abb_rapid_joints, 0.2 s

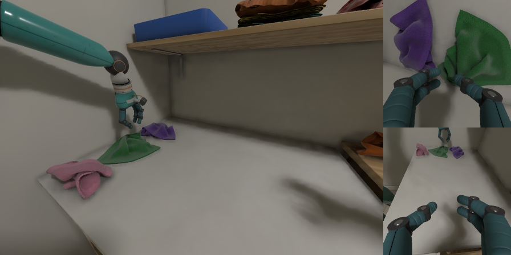R joints 32 59 -10 100 108 -75 27, 459 -225 980, 15 80 -59, 99 -10 12, 35, tips 0 -27 146, 12 26 146, -12 25 147. L joints 74 76 -82 78 82 -61 30, 543 487 866, 22 17 -96, -97 -11 -24, 23, tips 0 21 145, 12 -20 147, -12 -19 146. Torso joints 483. Base. Head 26 24. Camera 191 40 1073, 82 40 -41, 43 -90 0
T_ROB_R: MoveAbsJ [31.6,59.4,-9.9,99.6,108.4,-75.2,26.8], vmax, fine, tool0;
T_ROB_R: g_MoveTo 35.1;
T_ROB_R: Set_thumb [0.0,-26.8,145.6];
T_ROB_R: Set_index [11.5,25.5,146.5];
T_ROB_R: Set_middle [-11.5,25.3,146.7];
T_ROB_L: MoveAbsJ [73.8,75.8,-81.9,78.0,82.4,-61.1,30.4], vmax, fine, tool0;
T_ROB_L: g_MoveTo 23.2;
T_ROB_L: Set_thumb [0.0,20.7,145.3];
T_ROB_L: Set_index [11.5,-19.7,146.6];
T_ROB_L: Set_middle [-11.5,-19.4,146.2];
Set_torso [482.8];
Set_base [0.0,0.0,0.0];
Set_head [25.8,24.1];

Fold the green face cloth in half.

T_ROB_R: MoveAbsJ [31.5,59.2,-10.2,99.3,108.3,-75.2,26.6], vmax, fine, tool0;
T_ROB_R: g_MoveTo 35.3;
T_ROB_R: Set_thumb [0.0,-26.6,145.6];
T_ROB_R: Set_index [11.5,25.9,146.3];
T_ROB_R: Set_middle [-11.5,26.1,146.3];
T_ROB_L: MoveAbsJ [73.3,73.9,-83.3,73.8,83.9,-59.1,36.3], vmax, fine, tool0;
T_ROB_L: g_MoveTo 23.5;
T_ROB_L: Set_thumb [0.0,20.7,145.7];
T_ROB_L: Set_index [11.5,-20.5,146.6];
T_ROB_L: Set_middle [-11.5,-19.8,146.3];
Set_torso [484.0];
